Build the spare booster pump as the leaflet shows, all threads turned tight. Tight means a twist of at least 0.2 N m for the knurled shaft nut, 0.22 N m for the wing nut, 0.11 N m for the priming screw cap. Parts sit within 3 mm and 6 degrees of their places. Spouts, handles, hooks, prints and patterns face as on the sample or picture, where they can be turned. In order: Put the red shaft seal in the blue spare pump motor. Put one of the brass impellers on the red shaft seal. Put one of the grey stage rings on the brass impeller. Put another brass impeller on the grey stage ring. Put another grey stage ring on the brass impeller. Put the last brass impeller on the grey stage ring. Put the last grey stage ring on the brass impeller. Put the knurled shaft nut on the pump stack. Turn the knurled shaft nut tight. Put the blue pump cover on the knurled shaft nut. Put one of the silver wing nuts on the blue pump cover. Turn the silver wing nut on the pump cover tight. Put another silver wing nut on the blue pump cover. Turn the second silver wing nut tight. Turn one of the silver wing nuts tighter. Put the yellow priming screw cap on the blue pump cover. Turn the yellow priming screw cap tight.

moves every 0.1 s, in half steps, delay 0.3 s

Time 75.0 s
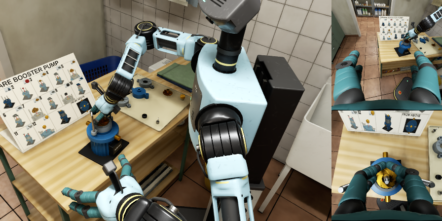C538 R444675459456585528553499585000t518492631i519506631m481528631r481471631e487612517 L471621340444543571576492565112t519566631i519434631m481434631r481566631e551655312

R502440501t500479500i500527500m500505500r500495500
R502406501t500469501i500538500m500518500r500481500
R504390506t500472500i500531500m500521500r500479500
R505390527498500495500
R508406556494502492500m500507500r500491499
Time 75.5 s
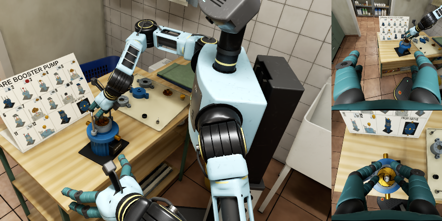C538 R444666459456586528553499585039t518472631i519528632m481531631r481469631e487608517 L471621340444543571576492565112t519566631i519434631m481434631r481566631e551655312

R512440591492504487500t500497500m500508500r500496500e562478571
R516476616489504483500m500503500e583492584
R518508625488504481500
R516530624488504481500
R516548618488504481500
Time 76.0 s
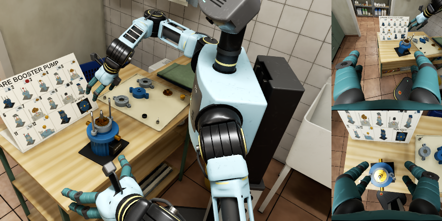C538 R446649472463590524554499584076t518454631i519546631m481546631r481453631e497602529 L471621340444543571576492565112t519566631i519434631m481434631r481566631e551655312

R515560615490504481500r500501500
R516568612489504483500
R517574608489504483500
R517578603489504483500
R515580601490504486500
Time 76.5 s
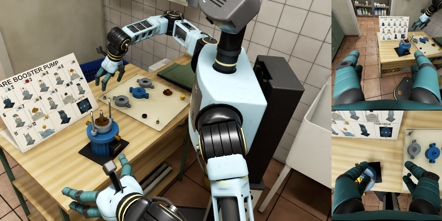C538 R449659499477596516556500583076t518454631i519546631m481546631r481454631e517607543 L471621340444543571576492565112t519566631i519434631m481434631r481566631e551655312

R514582600490502486500
R514582600490502486500
R514584598490502486500
R514586594490504486500
R514588588491504488500
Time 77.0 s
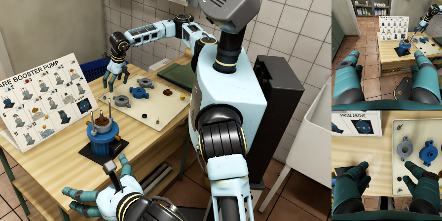C538 R452678521490599507557500582076t518454631i519546631m481546631r481454631e528611546 L471621340444543571576492565112t519566631i519434631m481434631r481566631e551655312

R511586576493502489500
R509572552
R505556529499500497500e479508495
R502532511
hold
